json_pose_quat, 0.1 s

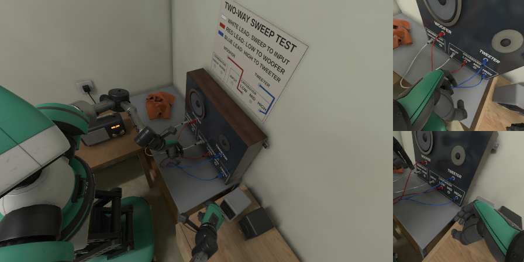R 504 -109 159, -13 36 -92, 82 57 11, 19, tips 15 30 124, 21 64 125, 4 64 125, -12 65 122, -28 67 109. L 451 104 219, 40 -59 -70, -41 -80 44, 21, tips 17 -22 106, 17 -72 107, 7 -43 74, -10 -40 66, -21 -39 59. Base. Camera 368 -275 948, 21 58 -79, 97 -23 8
{"right": {"position": [0.504, -0.109, 0.159], "rotation": [0.142, -0.445, -0.874, -0.136], "gripper": 0.019, "thumb": [0.015, 0.030, 0.124], "index": [0.021, 0.064, 0.125], "middle": [0.004, 0.064, 0.125], "ring": [-0.012, 0.065, 0.122], "little": [-0.028, 0.067, 0.109]}, "left": {"position": [0.451, 0.104, 0.219], "rotation": [0.281, 0.912, -0.142, 0.264], "gripper": 0.021, "thumb": [0.017, -0.022, 0.106], "index": [0.017, -0.072, 0.107], "middle": [0.007, -0.043, 0.074], "ring": [-0.010, -0.040, 0.066], "little": [-0.021, -0.039, 0.059]}, "base": [0.000, 0.000, 0.000]}

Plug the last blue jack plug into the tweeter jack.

{"done": true}
